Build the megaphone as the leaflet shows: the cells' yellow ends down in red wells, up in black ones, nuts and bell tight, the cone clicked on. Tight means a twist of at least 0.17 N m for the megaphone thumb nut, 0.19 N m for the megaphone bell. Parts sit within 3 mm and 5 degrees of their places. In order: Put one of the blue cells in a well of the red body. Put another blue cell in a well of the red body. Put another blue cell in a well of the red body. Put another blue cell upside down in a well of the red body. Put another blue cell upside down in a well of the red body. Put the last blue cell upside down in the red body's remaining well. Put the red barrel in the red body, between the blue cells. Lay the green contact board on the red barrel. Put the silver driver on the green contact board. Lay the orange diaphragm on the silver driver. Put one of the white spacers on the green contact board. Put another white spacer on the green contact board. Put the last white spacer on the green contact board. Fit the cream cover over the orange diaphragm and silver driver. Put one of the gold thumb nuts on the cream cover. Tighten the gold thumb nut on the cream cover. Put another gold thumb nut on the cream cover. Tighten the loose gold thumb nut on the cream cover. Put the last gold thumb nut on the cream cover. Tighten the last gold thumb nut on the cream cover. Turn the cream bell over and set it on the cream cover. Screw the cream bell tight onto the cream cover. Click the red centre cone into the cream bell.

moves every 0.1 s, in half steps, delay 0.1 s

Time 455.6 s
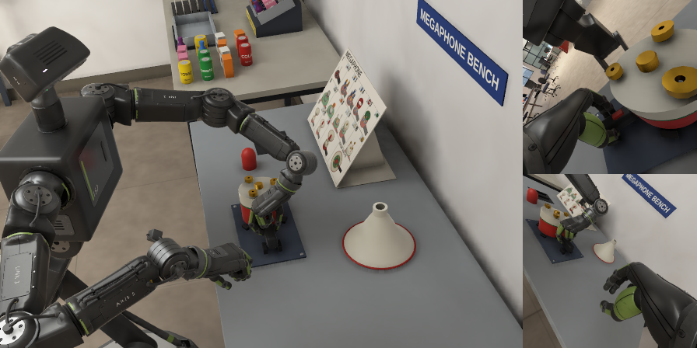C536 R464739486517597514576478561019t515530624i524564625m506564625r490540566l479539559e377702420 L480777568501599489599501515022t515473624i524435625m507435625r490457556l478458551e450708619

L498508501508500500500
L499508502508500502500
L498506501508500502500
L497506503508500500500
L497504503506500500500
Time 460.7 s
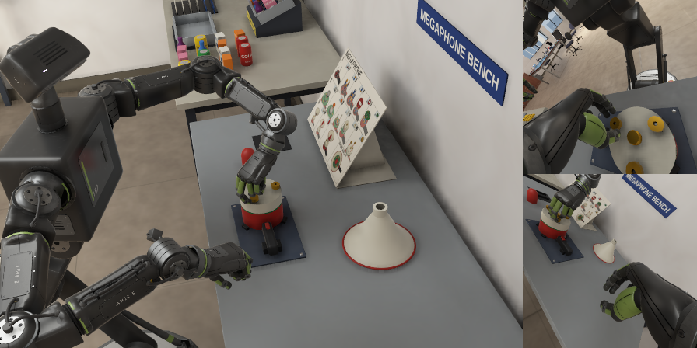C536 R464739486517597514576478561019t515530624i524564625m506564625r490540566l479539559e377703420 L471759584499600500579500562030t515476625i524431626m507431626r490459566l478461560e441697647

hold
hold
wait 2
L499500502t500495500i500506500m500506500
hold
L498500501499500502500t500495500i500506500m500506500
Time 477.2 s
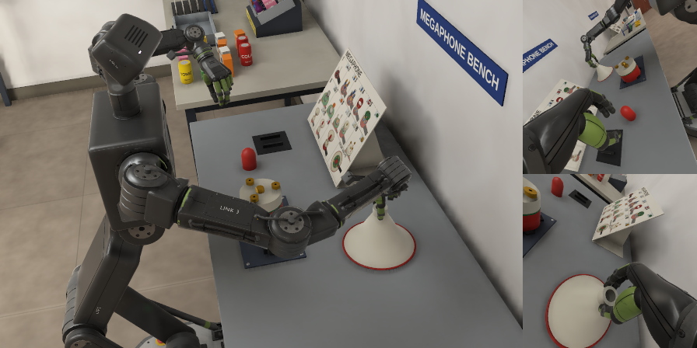C536 R555757560501600502509498600030t516523624i524567625m506568625r490541557l479540552e495713492 L443740686512598482444521580032t515477624i524429626m506430625r490460566l478461559e360695685

R498424499t501523494i499490497m500488496r500501499l500501499
R497434497t501522494r500502499
R497460497t501524493i498489497
Rt502527491i498488496m499486494
Rt502528491m499485494
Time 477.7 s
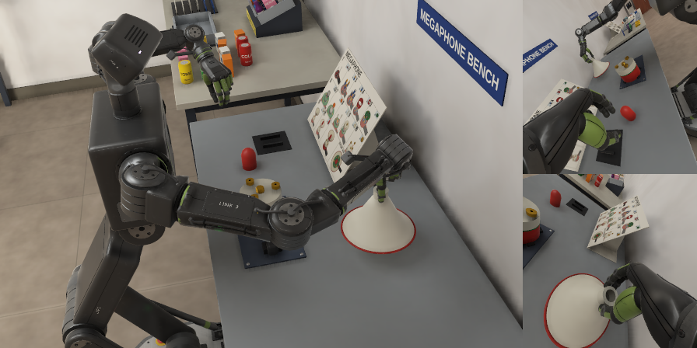C536 R555742560501600502509498600030t515523624i524567625m506568625r490543556l478542551e496707492 L443740686512598482444521580032t515477624i524429626m506430625r490460566l478461559e360695685

hold
B499499500
B493495500
R497496497 B480488500
B467480500
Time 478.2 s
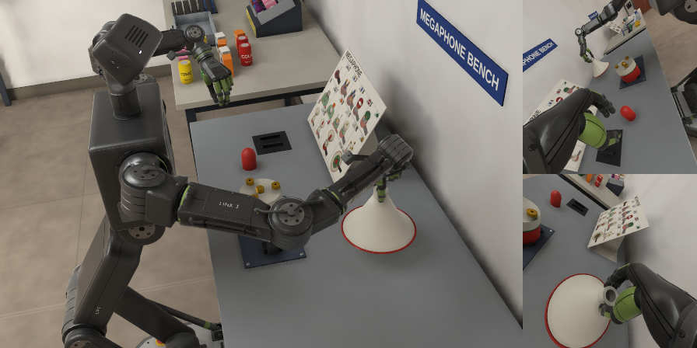C536 R554743559500600501509499600029t515523624i523567625m506568625r490543556l478542551e492707488 L442740685511598482444521580032t515477624i524429626m506430625r490460566l478461559e356695682

B458474500
B455472501
B457473501
B464477500
B475484500
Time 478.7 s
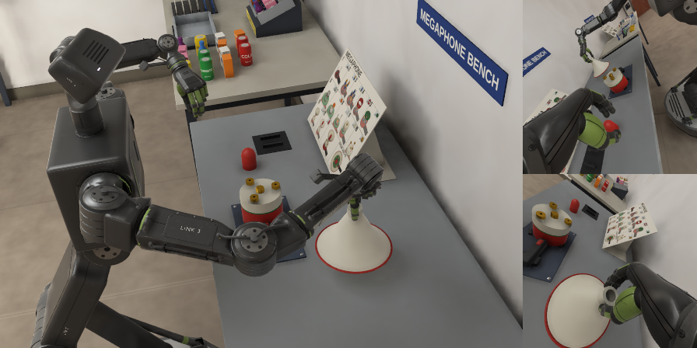C536 R533742539501600502509498600029t515523624i523567625m506568625r490543556l478542551e473707471 L420739666512598483444521580032t515477624i524429626m506430625r490460566l478461559e337695664

B489493500
hold
hold
hold
R495494495
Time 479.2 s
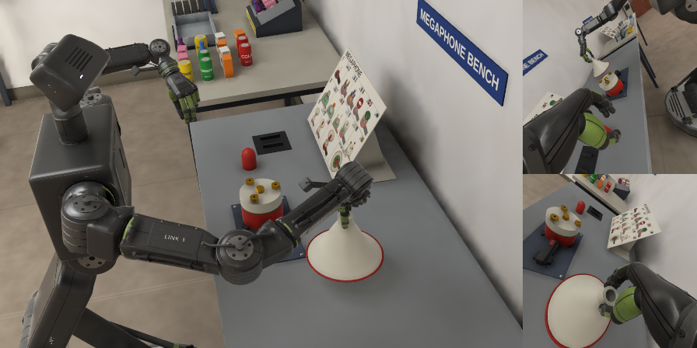C536 R531743538500600502509498600029t515523624i523567625m506568625r490543556l478542551e471707469 L419740664511598482444521580032t515477624i524429626m506430625r490460566l478461559e335695662

hold
hold
hold
hold
Rt501528491
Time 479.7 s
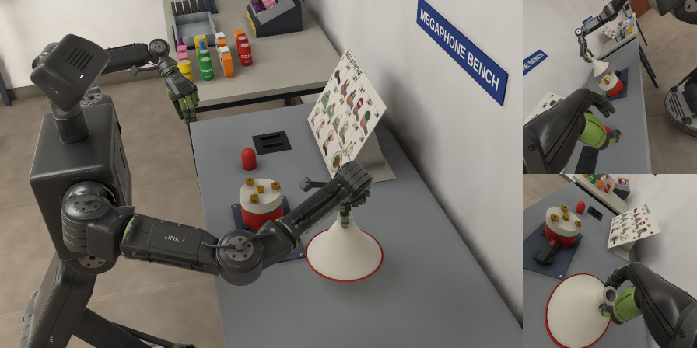C536 R530742537501600502509498600029t515523624i523567625m506568625r490543556l478542551e471707469 L418740663512598482444521580032t515477624i524429626m506430625r490460566l478461559e335695662

R497496497502500501500 L499496496t500502500i500499500m500498500
R484488498514502504500 L509490482492492508500
R469478500527502507500 L525482468481482516500t500501500
R458470501539504511500 L540476453471474523500
R453466504544504512500 L551472443463468529500
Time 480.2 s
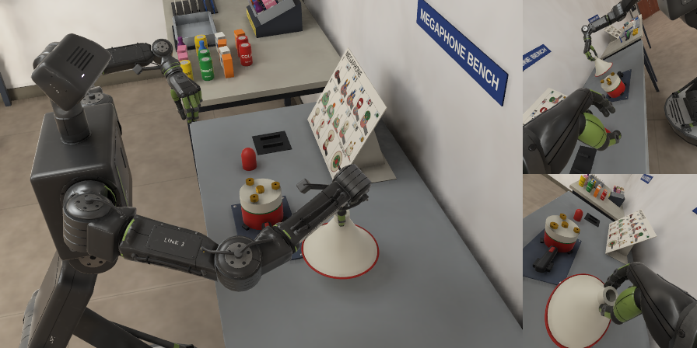C536 R526740538497599515510485598029t515523624i523567625m506568625r490543556l478542551e468712462 L422738659506596474435524572035t515478624i524428626m506428625r490460566l478461559e338694664

R449464503548504513500 L554470438460464533500
R447464504550504514500 L555470436460464533500
R447464504550504514500 L553472436460464533500
R447466506550504514500e458552466 L551472435460464533500
R448468507550504514500 L550472437460462533500
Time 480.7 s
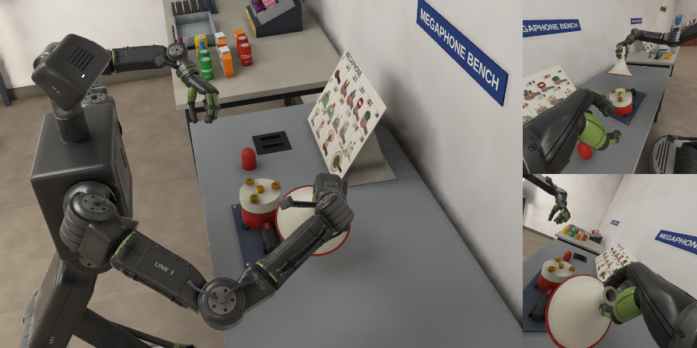C536 R512730541488581557518445582029t515523624i523567625m506568625r490543556l478542551e457726450 L436730641492579440410520538035t515478624i524428626m506428625r490460566l478461559e347692668

R448468507550504514500 L551472435461462531500
R447468506550504514500 L551474435461464531500
R446470508550504516500 L551474433460464533500
R447470511550504514500 L549474433460464533500
R447470511550504514500 L550474431460462533500
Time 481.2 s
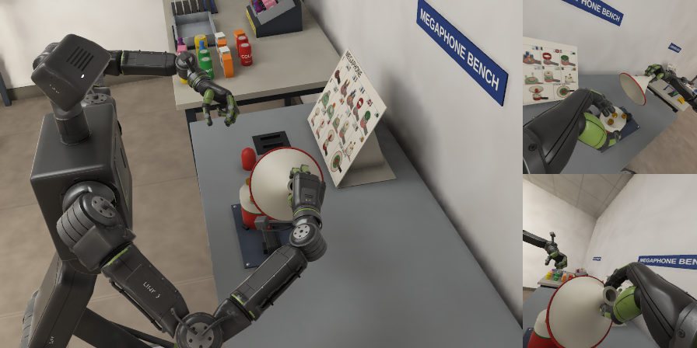C536 R498721545483545587530418549029t515523624i523567625m506568625r490543556l478542551e443744449 L451722622497549413400497501035t515478624i524428626m506428625r490460566l478461559e354692670

R445470510550502514500 L550474429460462533500
R447472511548502513500e432576558 L549476428462464533500
R462480508535502509500e445560556 L540478436467470528500
R476488504521502506500e465534536 L533482447473476522500
R483490502515502504500 L530486452476478518500
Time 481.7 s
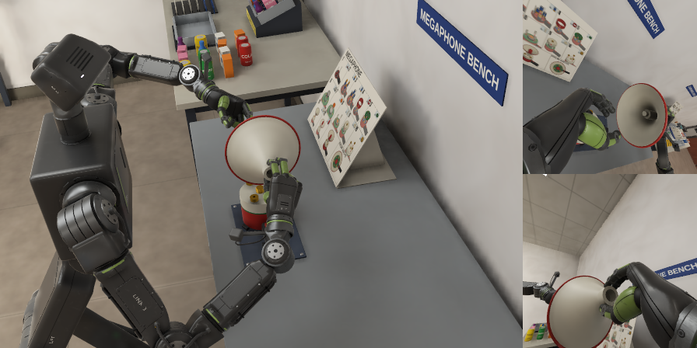C536 R486713548482507598540409514029t515523624i523567625m506568625r490543556l478542551e428761460 L465715605516520403409465478035t515478624i524428626m506428625r490460566l478461559e365694672

R487490501514500504500 L526486449479480515500
R490494499 L525490440484486512500
L524494434489490509500
R499498498502500501500 L525498432494492507500
L522500434497494503500
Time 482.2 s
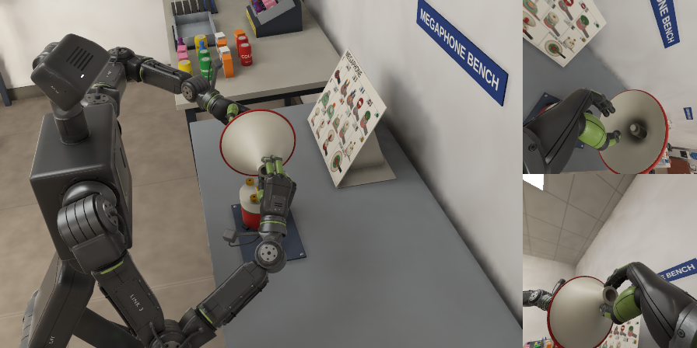C536 R484712549483500598542409507029t515523624i523567625m506568625r490543556l478542551e425763462 L473713589528508404417451472035t515478624i524428626m506428625r490460566l478461559e380697673

L519500439
L515500444
L509500459
hold
hold
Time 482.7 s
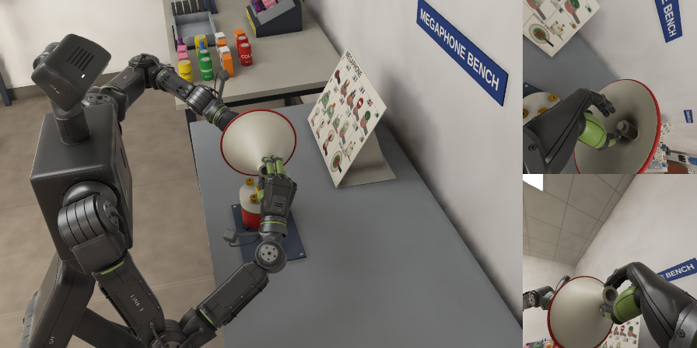C536 R484712549483500598542410507029t515523624i523567625m506568625r490543556l478542551e425763463 L478713576530508405418450470035t515478624i524428626m506428625r490460566l478461559e393702670

L498498499
hold
hold
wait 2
L497498497
L497498495
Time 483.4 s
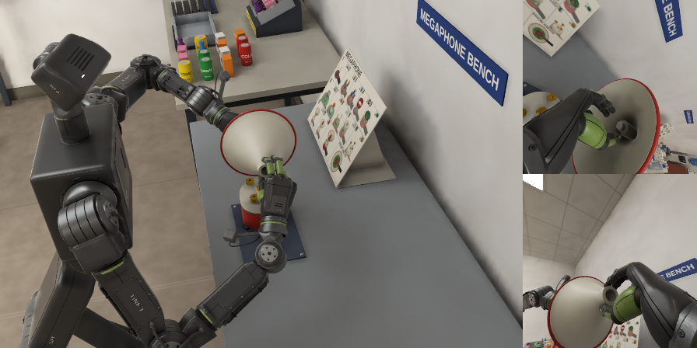C536 R484712549483500598542410507029t515523624i523567625m506568625r490543556l478542551e425763463 L478714576530508405418450470035t515478624i524428626m506428625r490460566l478461559e393702670

Rm500484493
hold
hold
L506500479494504498500
L513504460490506499500
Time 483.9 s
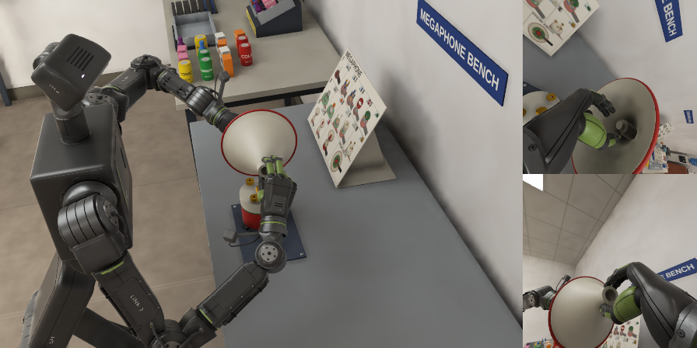C536 R484712549483500598542410507029t515523624i523567625m506568625r490543556l478542551e425763463 L478714575530507405418450471035t515478624i524428626m506428625r490460566l478461559e395704670

L512504456492504500500
L507498460496502499500
L501496475
hold
hold
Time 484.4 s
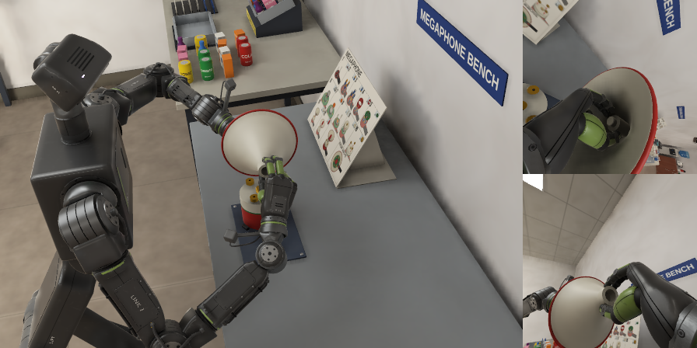C536 R484712549483500598542410507029t515523624i523567625m506568625r490543556l478542551e425763463 L481714566527502404417449476035t515478624i524428626m506428625r490460566l478461559e402708666

hold
hold
hold
hold
L499500498
hold
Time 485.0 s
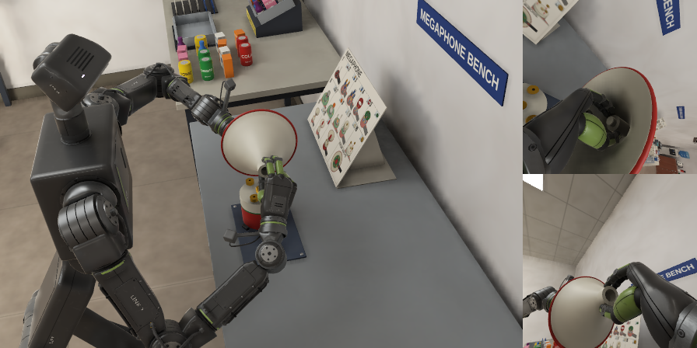C536 R484712549483500598542410507029t515523624i523567625m506568625r490543556l478542551e425763463 L481714566527502404417450476035t515478624i524428626m506428625r490460566l478461559e402709666

L498498499
hold
hold
L498498491t500495500i500506500m500505500
L498496485502500499500
Lt500499500i500506500m500505500
